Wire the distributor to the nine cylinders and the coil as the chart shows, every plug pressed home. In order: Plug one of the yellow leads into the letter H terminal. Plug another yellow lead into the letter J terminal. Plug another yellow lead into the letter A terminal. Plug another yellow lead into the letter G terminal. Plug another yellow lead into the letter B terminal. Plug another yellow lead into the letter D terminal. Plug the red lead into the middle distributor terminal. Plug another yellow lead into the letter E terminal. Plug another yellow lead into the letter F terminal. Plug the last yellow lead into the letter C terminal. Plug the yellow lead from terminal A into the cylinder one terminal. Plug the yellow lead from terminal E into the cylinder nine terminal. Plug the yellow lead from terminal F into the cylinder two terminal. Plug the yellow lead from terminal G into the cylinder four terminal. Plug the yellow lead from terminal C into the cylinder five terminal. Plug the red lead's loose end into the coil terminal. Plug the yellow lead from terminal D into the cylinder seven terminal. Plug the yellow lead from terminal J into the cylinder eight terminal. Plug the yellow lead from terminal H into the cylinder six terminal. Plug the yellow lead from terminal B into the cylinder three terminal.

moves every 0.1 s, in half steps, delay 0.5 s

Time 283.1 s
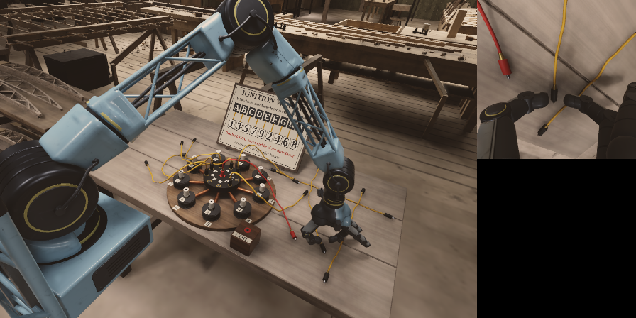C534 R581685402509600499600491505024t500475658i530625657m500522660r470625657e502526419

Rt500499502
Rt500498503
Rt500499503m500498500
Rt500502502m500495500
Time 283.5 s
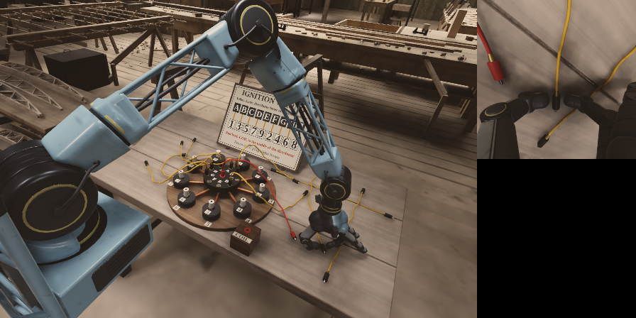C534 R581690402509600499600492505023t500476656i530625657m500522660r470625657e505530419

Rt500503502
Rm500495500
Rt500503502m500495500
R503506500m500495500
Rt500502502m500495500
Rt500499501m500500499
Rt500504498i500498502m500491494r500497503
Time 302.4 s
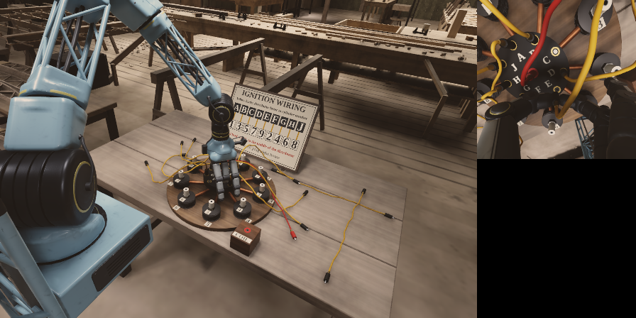C534 R492663456500600500539500408007t500483657i530596676m500513660r470599675e417506443

R499510499
R500510500
R500512500
R500516500
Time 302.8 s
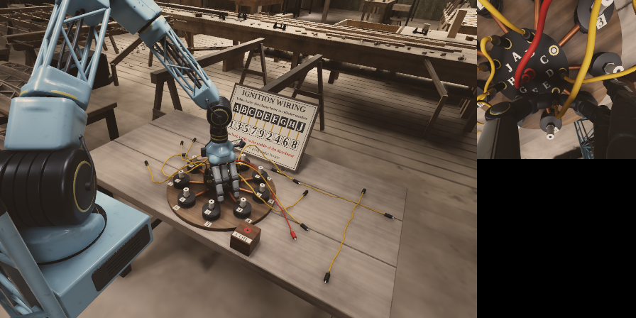C534 R492666455502600498539497408007t500483657i530594676m500513660r470596676e416508445

R500518500
R500518500
R500514500
hold
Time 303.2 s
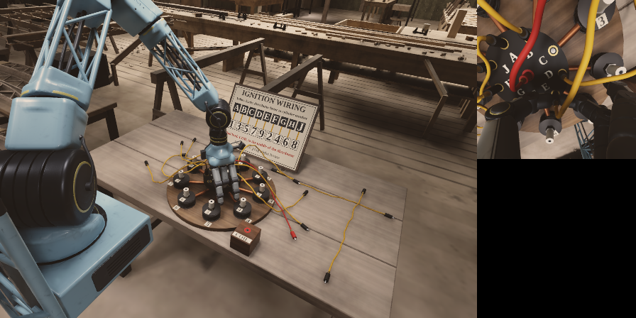C534 R492668455503600498539497408007t500483657i530594676m500513660r470595676e416509446

Rt500515493
hold
hold
R501506501e497508506
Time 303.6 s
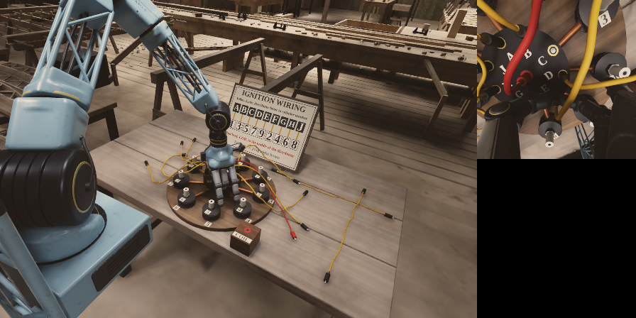C534 R492670455503600498539497408008t500482657i530594676m500513659r470595676e417510446

R500500500e494506503
R500498500
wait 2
Rt500508496m500485492
Rt500500499m500499500
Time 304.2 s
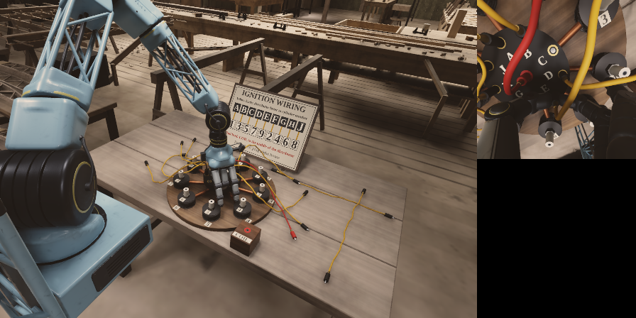C534 R492670455503600498539497408008t500482657i530594676m500513659r470595676e417511447

Rt500499500m500500501
Rt500499500m500501500
hold
Rt500499500m500500499
Rt500495500i500502499m500504499r500502499
Rt500493500i500515492m500508499r500515492
Rt500493501i500520489m500509500r500517491
Rt500498501m500505501r500516490
Ri500514490m500501501r500516489
Rt500502500i500512491r500513490
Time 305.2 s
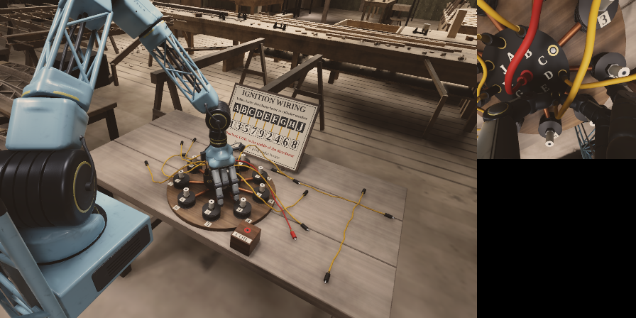C534 R492670455503600498539497408012t500480657i530594676m500515660r470595676e416511446

R497498500i500510492
R492492497r500504497
R486482494i500503498r500503497
R483474491
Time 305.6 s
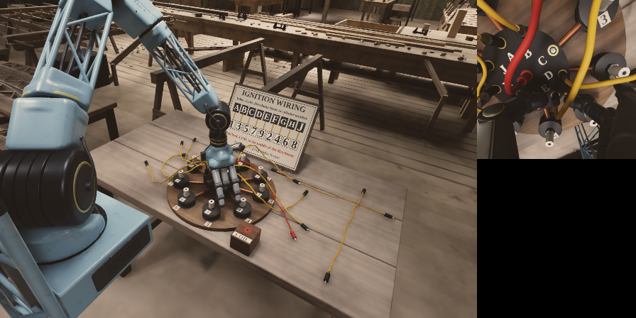C534 R492670455503600498539497408026t500474658i530611667m500523660r470611668e416511447

R480464488499500501500
R479452490
R483448494
R493450496
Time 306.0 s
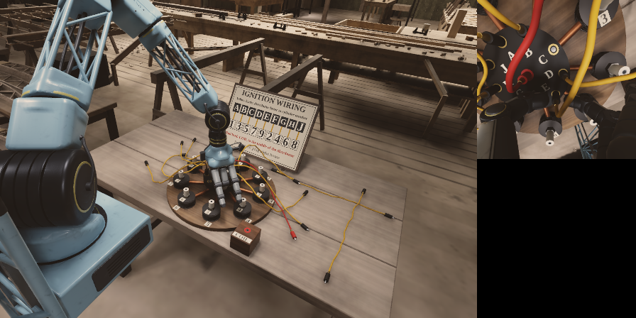C534 R491669455503600498539497408024t500475658i530623658m500522660r470622659e416510446

R500452497
R504448496e479476473
R511444492500498500500e484476471
R517444486500496500500e493472470
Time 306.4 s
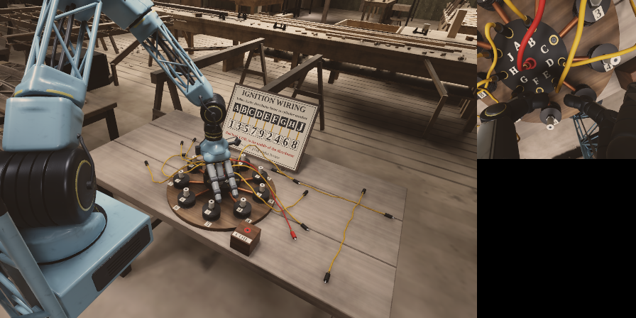C534 R487661453503600497539497408024t500475658i530625657m500522660r470625657e411504441

R532450475499494501500e509472475
R549458461497490500500
R567474449497486500500
R579488438499484499500
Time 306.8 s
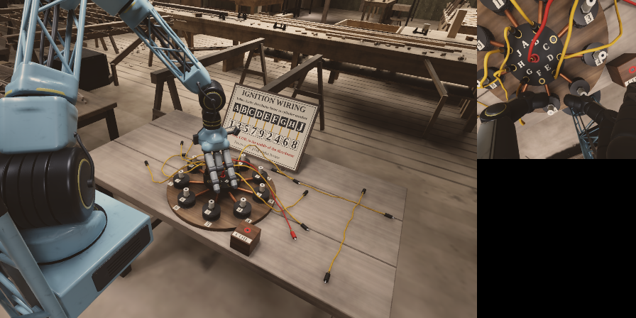C534 R486650452503600497539497408024t500475658i530624657m500522660r470625657e406497434

R586502431499484499500
R591512427499484499500e585504504
R592522428497484500500e583520517
R590526430497486500500e586524517
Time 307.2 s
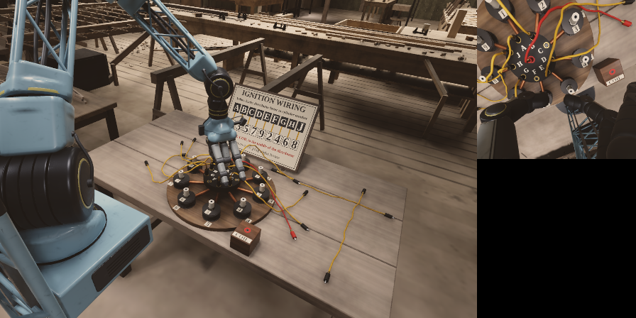C534 R493639447503600497544496410024t500475658i530624657m500522660r470625657e408491428

R588530430499486499500e590522507
R585530429500486497500
R583534431500486497500
R585536432499486499500
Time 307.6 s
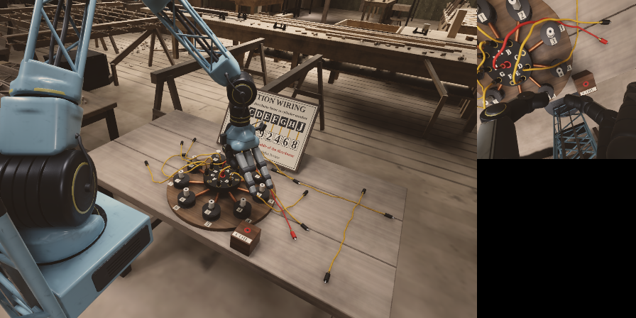C534 R510639433503600497554496416024t500475658i530624657m500522660r470625657e424490427

R586536431497486497500
R588540430497486497500e596534485
R588542430500484497500e599536479
R588544430500484497500
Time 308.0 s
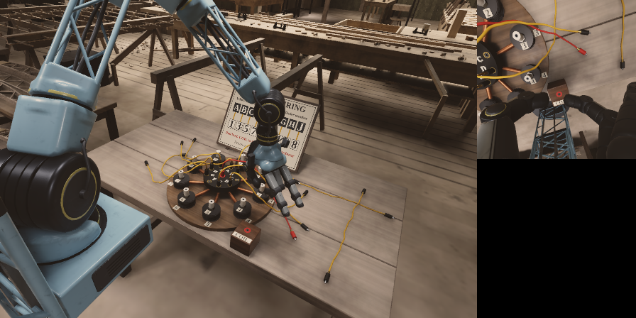C534 R529645418504600496564495423024t500475658i530624657m500522660r470625657e444495429

R586544431500484497500
R580544434500484497500
R575542439499486496500
R566538448499486496500
